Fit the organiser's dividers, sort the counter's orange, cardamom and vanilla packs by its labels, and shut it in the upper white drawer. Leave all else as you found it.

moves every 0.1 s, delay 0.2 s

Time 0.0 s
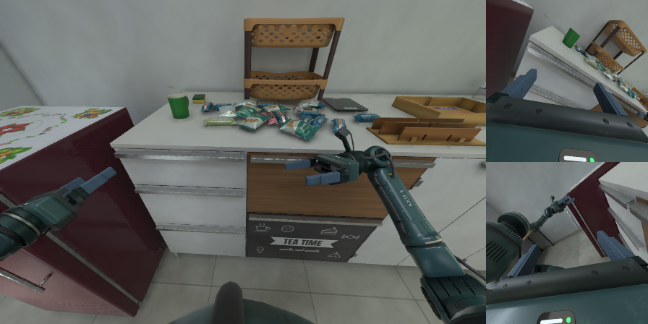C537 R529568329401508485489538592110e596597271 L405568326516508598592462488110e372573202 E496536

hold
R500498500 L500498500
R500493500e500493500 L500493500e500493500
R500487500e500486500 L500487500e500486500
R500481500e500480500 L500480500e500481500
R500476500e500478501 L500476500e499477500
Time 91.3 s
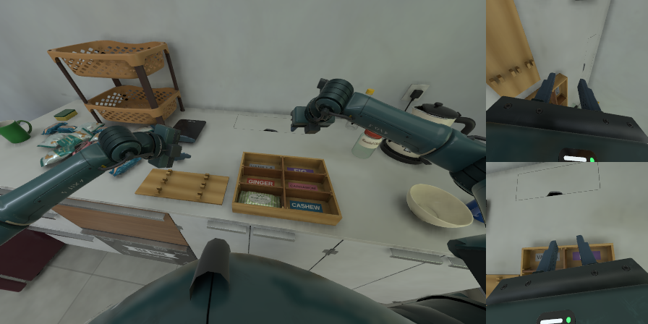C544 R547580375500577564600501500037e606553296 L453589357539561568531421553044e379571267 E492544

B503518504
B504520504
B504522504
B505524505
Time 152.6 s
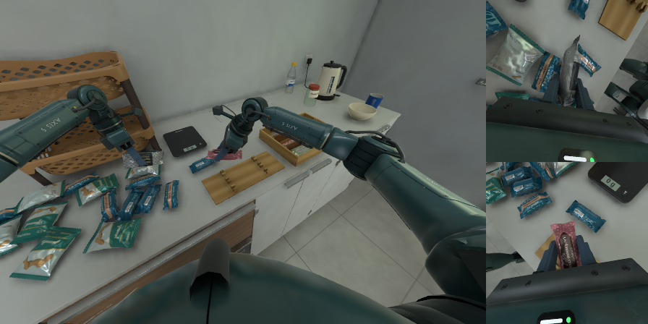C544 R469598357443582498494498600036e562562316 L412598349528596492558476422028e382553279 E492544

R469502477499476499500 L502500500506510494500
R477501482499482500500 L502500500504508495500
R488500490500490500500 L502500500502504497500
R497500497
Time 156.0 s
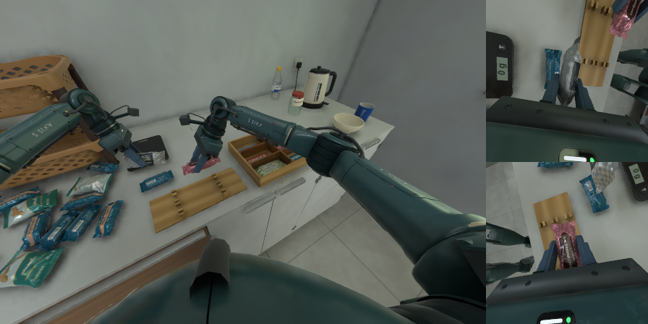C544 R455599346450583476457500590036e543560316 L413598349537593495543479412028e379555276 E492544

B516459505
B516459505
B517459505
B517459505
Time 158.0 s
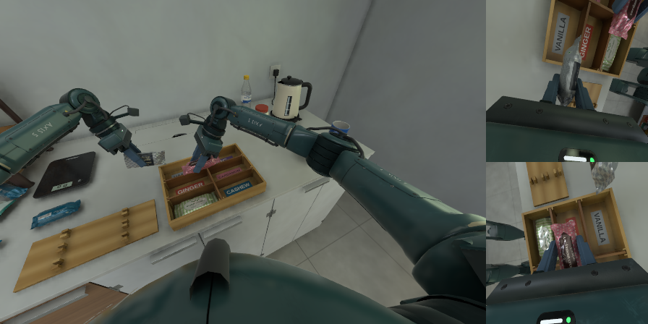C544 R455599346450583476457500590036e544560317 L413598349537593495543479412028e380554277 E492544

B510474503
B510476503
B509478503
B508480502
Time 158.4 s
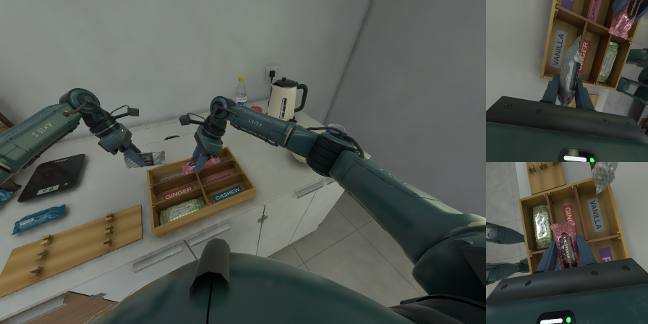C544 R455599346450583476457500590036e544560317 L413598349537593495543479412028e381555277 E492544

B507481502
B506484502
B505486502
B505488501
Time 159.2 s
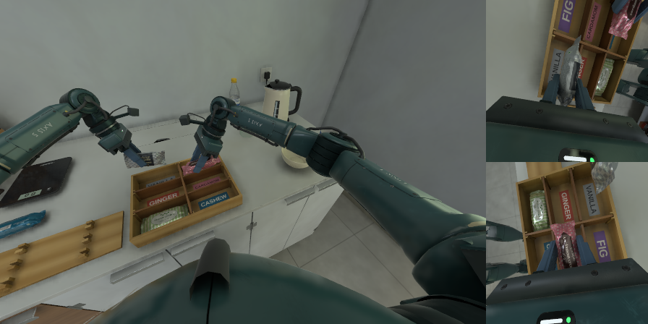C544 R455599346449583476457500590036e544560316 L413598349537593495543479412028e380554277 E492544

hold
hold
R500508500500500501500 L500508499497500499500
R501517500499500503500 L500517499494501498500
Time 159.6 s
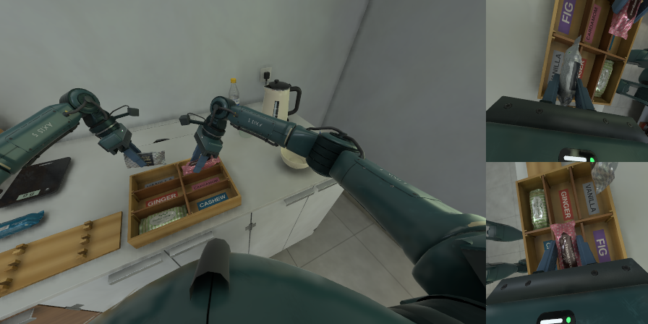C544 R455599346450583476457500590036e544560317 L413598349537593495543479412028e381554277 E492544

R502527500498500505500 L500527499491501496500
R501531500498501505500 L499531498490501496500
R500531500499501503500 L500532497491501496500
R500527500 L501529496492501497500
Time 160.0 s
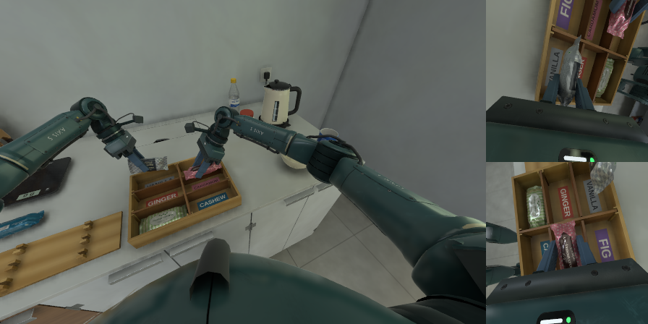C544 R456607346446580475457499590036e545565316 L413606348541590486541468414028e384557280 E492544

R500525500501500499500 L501525496494500497500
R500524500 L502522496496500498500
R499519500501500499500 L502518496497500499500
R500514499500500499509 L501513497498500500510
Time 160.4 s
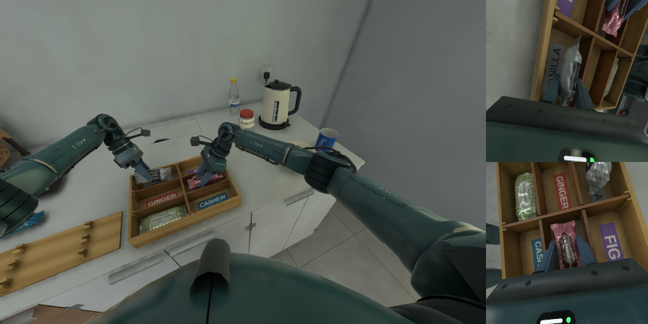C544 R456620346445580475458499591036e544571313 L414619346545586476538457418028e392562285 E492544

R500508500 L500507499499500500508
R500503500
hold
R501498500 L500499500
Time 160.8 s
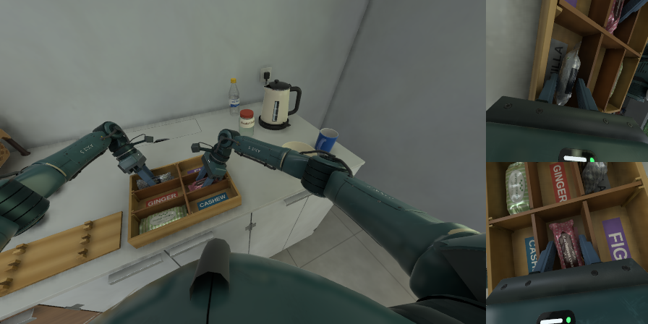C544 R455624346445580475458499591045e543573312 L414623346545585474538455419036e393564286 E492544

R501491501 L499494502
R500482501 L498488505
R500473500 L497482508
R501469500500501499497 L496478508500499500500
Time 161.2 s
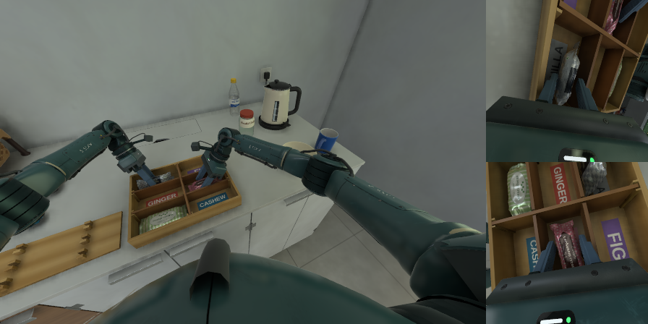C544 R456621346445580475458499591045e544571313 L413620347545585474538455419036e394562287 E492544

R503471502499507497500 L496474503500492503500
R507480503498514494500 L497473496499485506500
R512489505497521491500 L497480489498478508500
R515495508496526488497 L497489484498474510497
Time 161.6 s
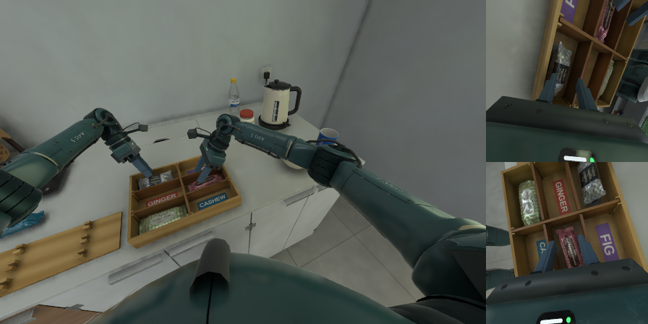C544 R457610347446582478464501593042e546567315 L412611348544587477545456422036e392559287 E492544

R516498509495529487500 L497496481497472511500
R516498508495530487497 L497499480497472510500
R517498507495529488500 L497500480497472510500
R518498508495529488497 L496500479497472511497
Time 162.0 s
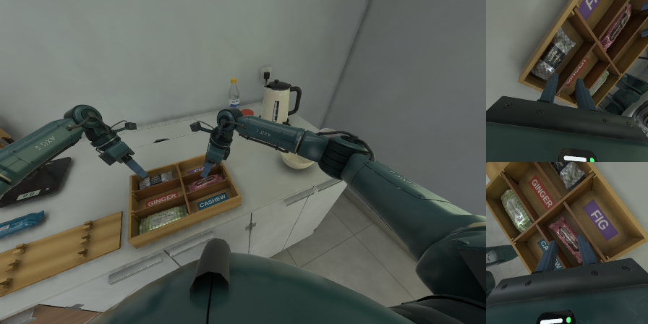C544 R464608350457590494508511599036e553561317 L410607341536593492579465450033e377557271 E492544

R518498507495529487500 L496499479497472511500
R517497507496530487497 L495500479497472510500
R517498506496529487500 L495500479498472510500
R518498506495529487497 L495500478498472511497
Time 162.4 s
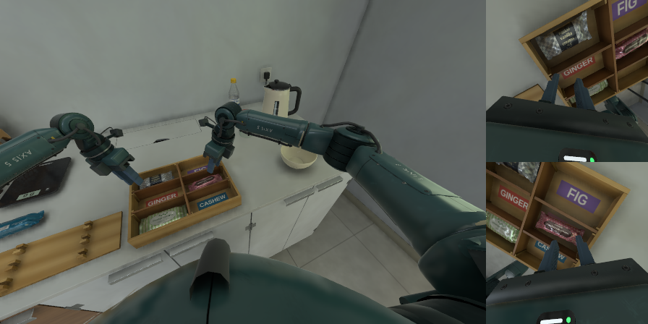C544 R471607353473596503551512585030e553556318 L408607332522598500597478488030e370555261 E492544

R518498505495529487500 L496499479497472511496
R517497505496527488500 L496499480497474510500
R514497504497523490500 L496499483498478508500
R510498503497518493500 L497499487498483506500
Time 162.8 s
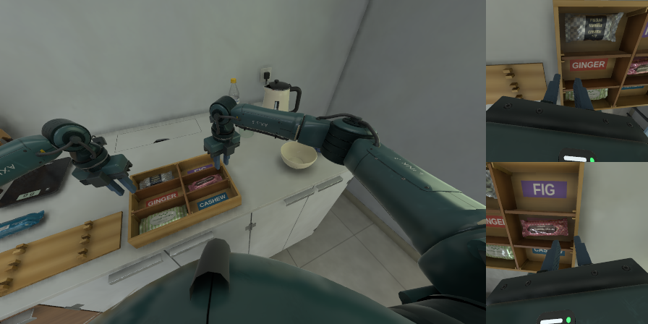C544 R478606355490599504579506561027e550553319 L407607324507600503597492523026e367554256 E492544

R505499501498510496500 L498500493499491503500
L500500498
hold
hold
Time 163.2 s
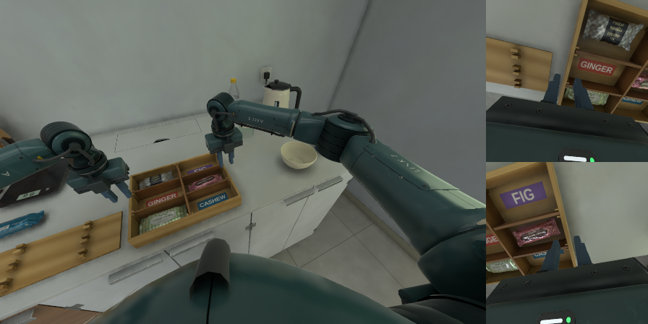C544 R481605356499600501591500542027e547551319 L405606320499600502591500542026e366553254 E492544

R500510499 L501510499499500500500
R500520498 L502520499
R500526498 L502526499
R500525499 L501525500
R500521499 L500520500
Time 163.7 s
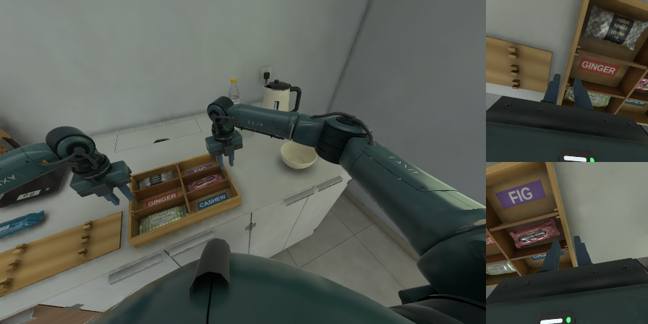C544 R481609356499600501591500542027e547553319 L406610319500600501591500542026e367555254 E492544

R500515500 L500515500
R500508500 L500508500
hold
hold
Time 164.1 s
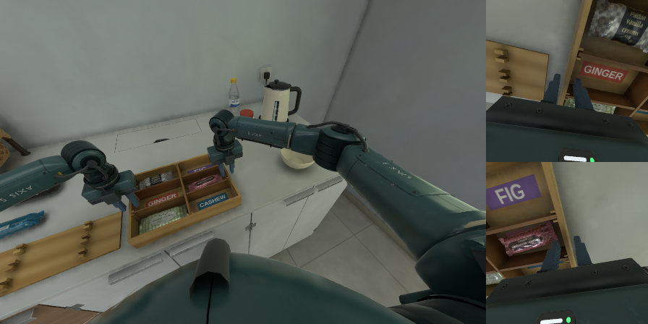C544 R481618355499600501591500542027e547557318 L406620319500600501591500542026e367558254 E492544

R500500500500500500473 L500499500501499500474
hold
L500500500500500500500
hold
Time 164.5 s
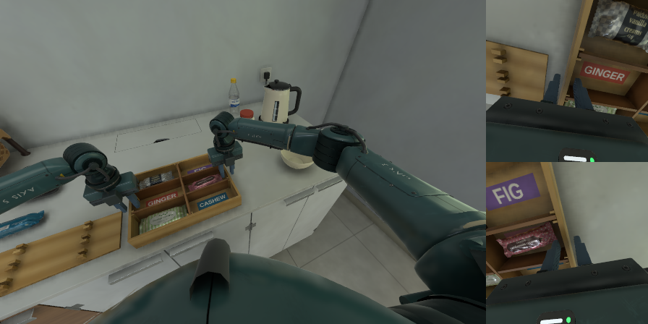C544 R481619355499600501591500542022e547557318 L406620319500600502590500543019e367558254 E492544

hold
hold
hold
hold
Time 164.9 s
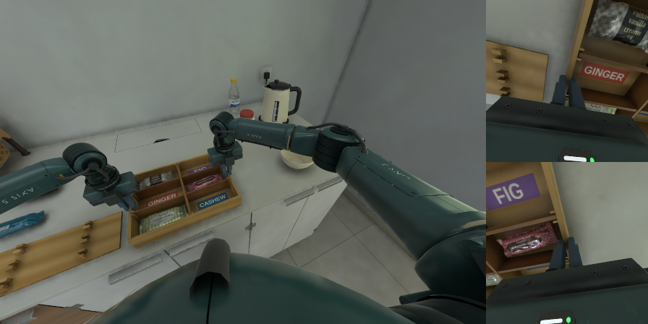C544 R481619355499600501591500542008e547557318 L406620319499600502591500542008e367558254 E492544

R500496500 L500496500
R500491500 L500491500
R500484500 L499484500
R501480498 L500480499
R506479490501502500500 L503479496500502500500
R511481482501505500500 L505482494500505500500
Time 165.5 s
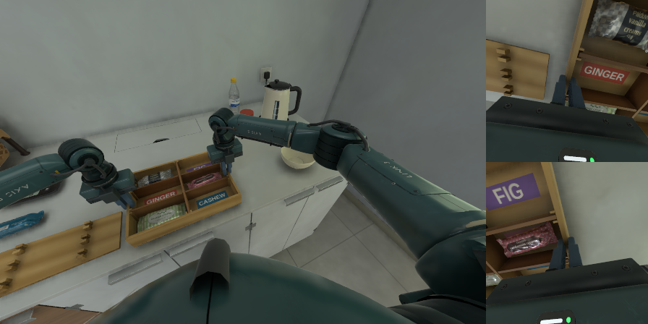C544 R481615355499600501591500542008e547556318 L406616319500600501591500542008e367557254 E492544

R517485471500507500500 L508485490500507500500
R521488464500509500500e532503498 L511488488500509500500
R523489460500510500500 L512489488500510500500
R523490460500510500500 L513490488500510500500
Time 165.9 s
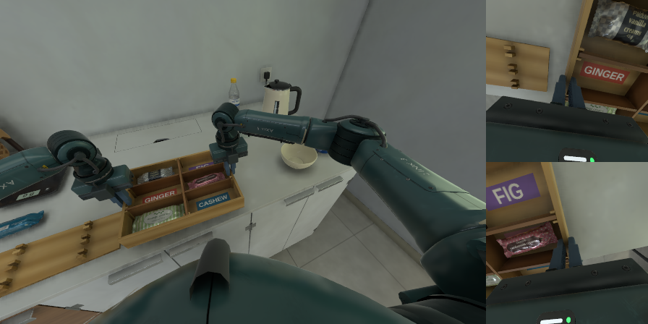C544 R486608346500600502594500535008e555553318 L409609316500600502594500535008e366554253 E492544

R521490461500510500500 L513490488500510500500
R520490462500509500500 L512490489500509500500
R516491468500508500500 L510492491500508500500
R513494476500506500500 L508494493500506500500
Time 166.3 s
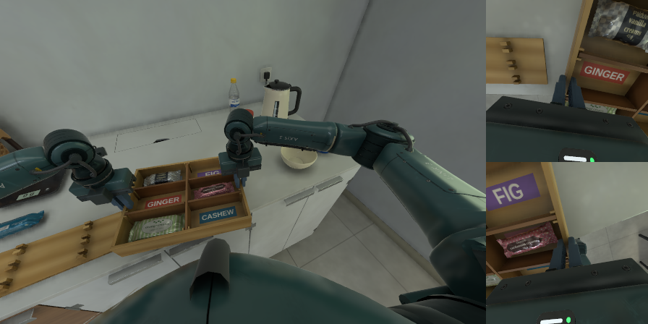C544 R495604330500600502598500520008e568555317 L414606311500600502598500520008e366553252 E492544

R507496487 L504496496
R503498496
hold
hold
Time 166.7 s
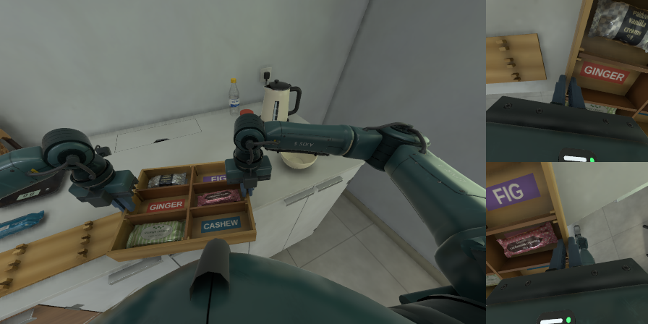C544 R499602321500600502599500513008e574555315 L417604309500600502599499513008e366553252 E492544

hold
B499501500
B498503500
B497505500
B496507501
B495509501
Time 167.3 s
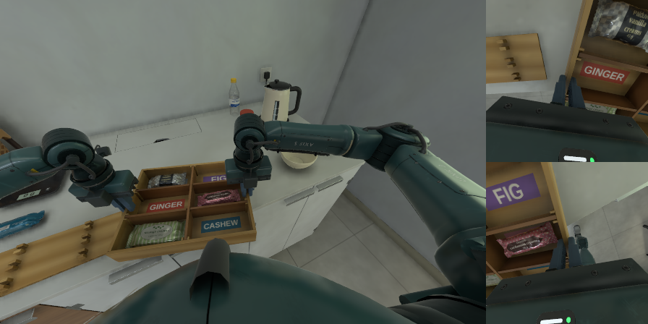C544 R499602321500600502599500513008e573555315 L417604309500600502599499513008e365553252 E492544

B493510501
B492512500
R501499499500500500500 B491513501
B491515501
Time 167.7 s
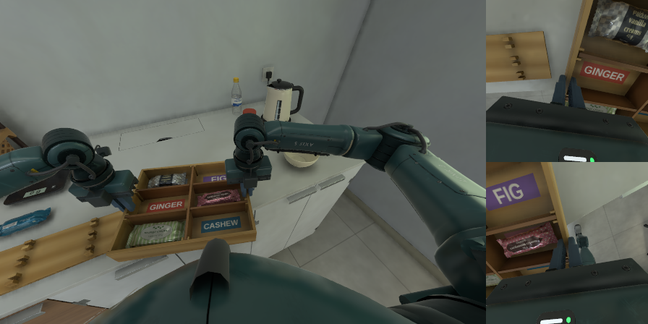C544 R499602321500600502599500513008e574555315 L417604309500600502599499513008e366553252 E492544

B490516501
B489518501
B487520501
B486521502
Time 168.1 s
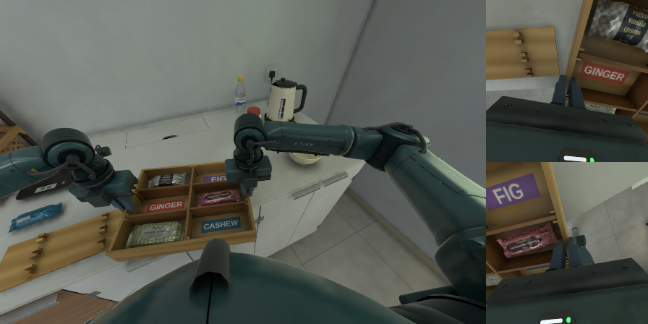C544 R499602321500600502599500513008e573555314 L417604309500600502599499513008e365553251 E492544

B486523502
B485524502
B484526501
B483527501
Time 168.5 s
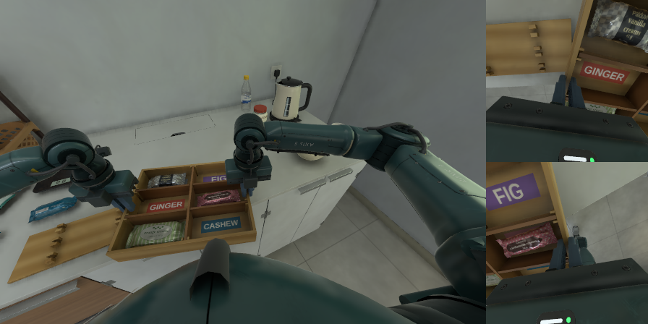C544 R499602321500600502599500513008e574555315 L417604309500600502599499513008e366553252 E492544

B482528502
B481529502
B480530502
B480532502
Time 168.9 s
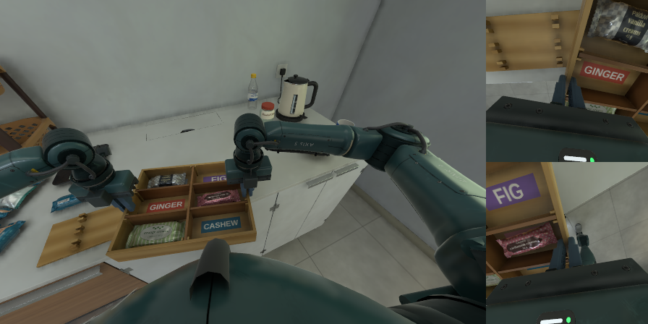C544 R499602321500600502599500513008e574555315 L417604309500600502599499513008e366553252 E492544

B479533502
B479534502
B478535502
B477536503
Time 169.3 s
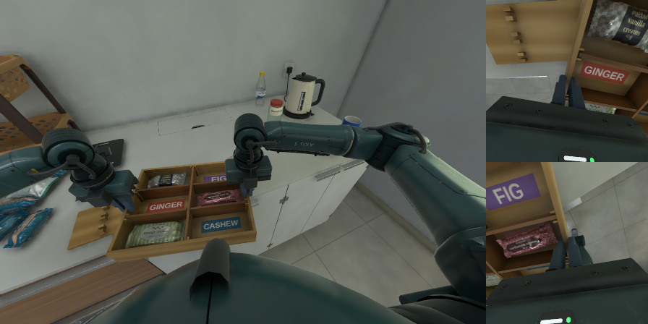C544 R499602321500600502599500513008e574555315 L417604309500600502599499513008e366553252 E492544

B476537503
B476537502
B476538502
B475539503
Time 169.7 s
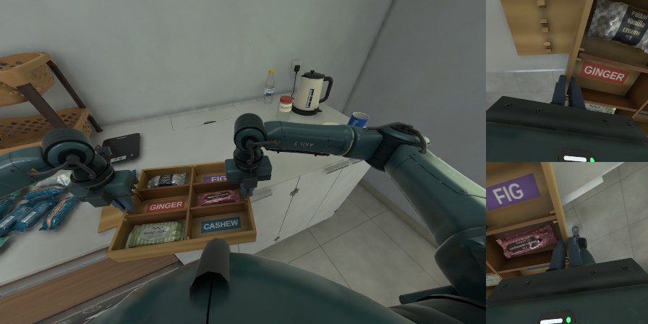C544 R499602321500600502599500513008e574555315 L417604309500600502599499513008e366553252 E492544

B475540503
B475540502
B474541502
B474541503
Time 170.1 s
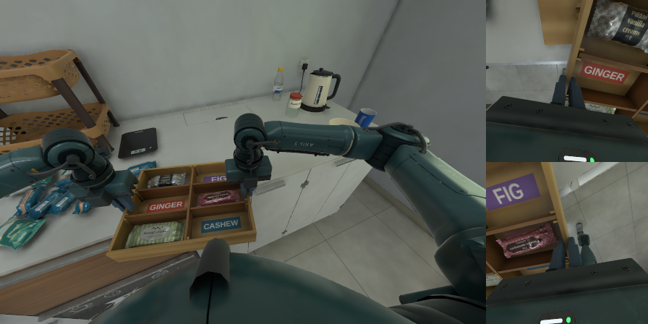C544 R499602321500600502599500513008e572555314 L417604309500600502599499513008e364553251 E492544

B473542503
B473542503
B473542503
B474542503
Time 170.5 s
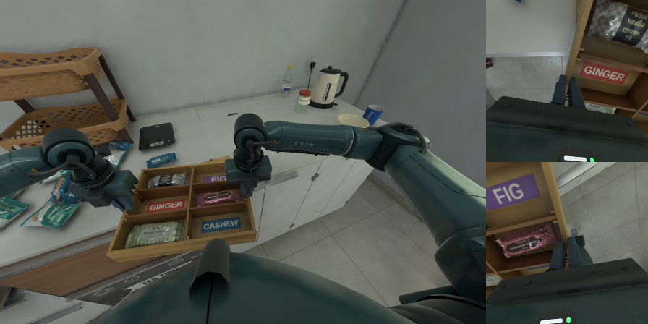C544 R499602321500600502599500513008e572555313 L417604309500600502599499513008e364553250 E492544

B473542502
B473542502
B473542503
B473542503
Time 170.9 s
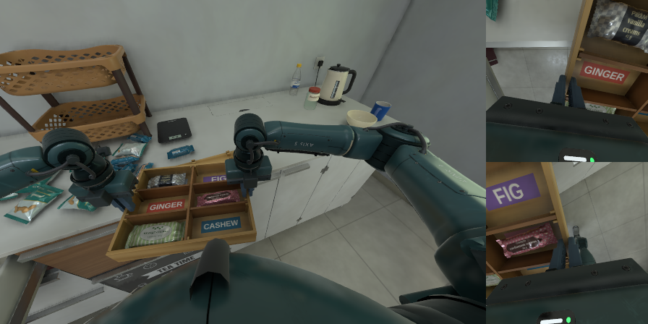C544 R499602321500600502599500513008e574555315 L417604309500600502599499513008e366553252 E492544

B473542503
B474542503
B474541503
B474541502
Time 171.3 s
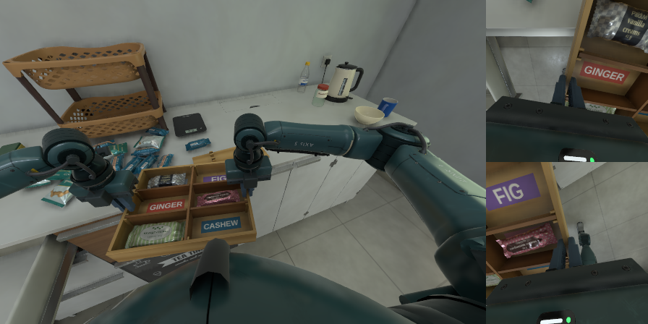C544 R499602321500600502599500513008e574555315 L417604309500600502599499513008e366553252 E492544

B474541502
B475540503
B475539503
B475538503
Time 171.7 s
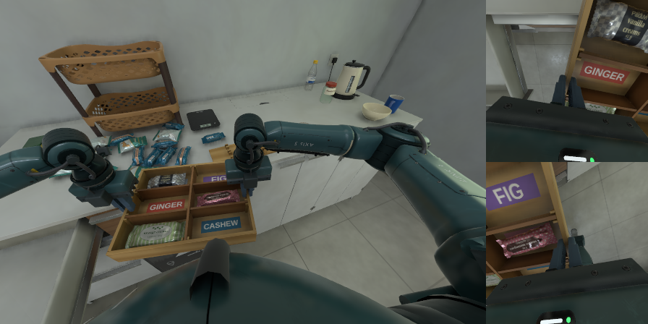C544 R499602321500600502599500513008e572555314 L417604309500600502599499513008e364553251 E492544

B476538502
B477537502
B477537502
B477535502
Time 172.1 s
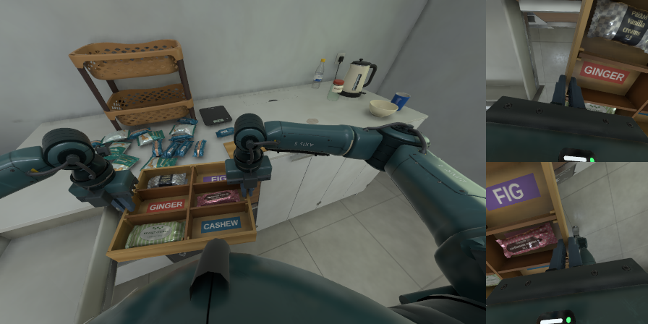C544 R499602321500600502599500513008e572555314 L417604309500600502599499513008e364553251 E492544

B478534502
B479533502
B479533503
B480531502
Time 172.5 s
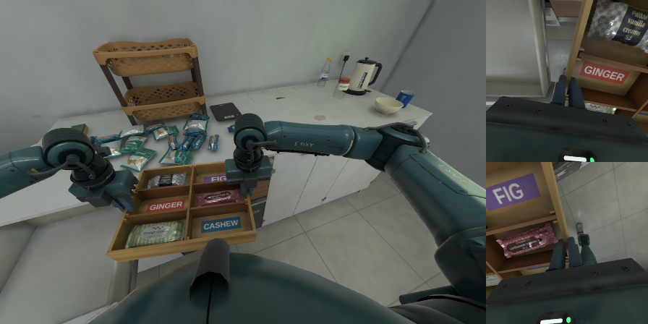C544 R499602321500600502599500513008e572555314 L417604309500600502599499513008e364553251 E492544

B481530502
B482529502
B483528502
B484526502
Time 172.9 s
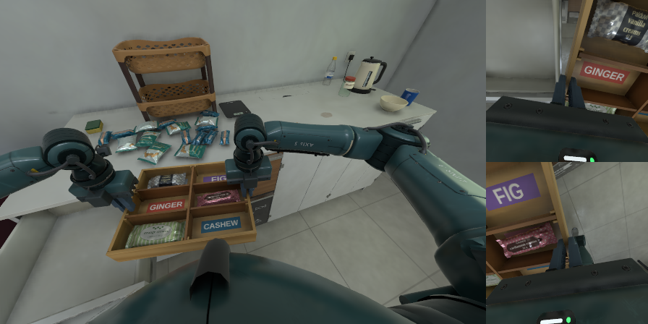C544 R499602321500600502599500513008e574555315 L417604309500600502599499513008e366553253 E492544

B484524501
B485523501
B486522501
B487521502
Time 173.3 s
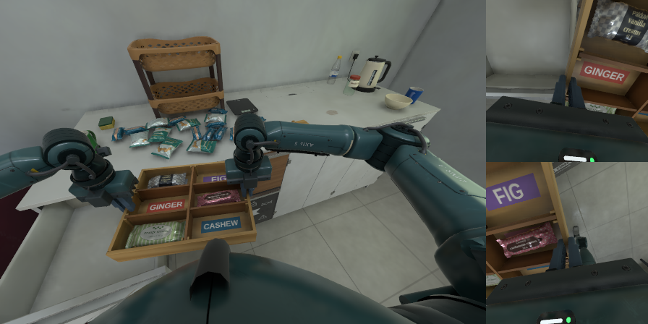C544 R499602321500600502599500513008e573555314 L417604309500600502599499513008e365553251 E492544

B488519502
B489517501
B490515501
B491514501
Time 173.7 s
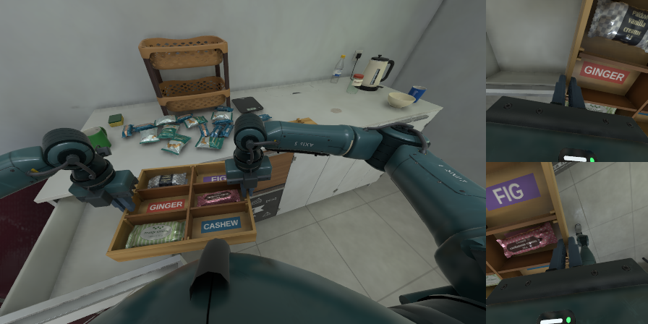C544 R499602321500600502599500513008e573555314 L417604309500600502599499513008e365553252 E492544

B492513501
B493511500
B494509500
B495507501
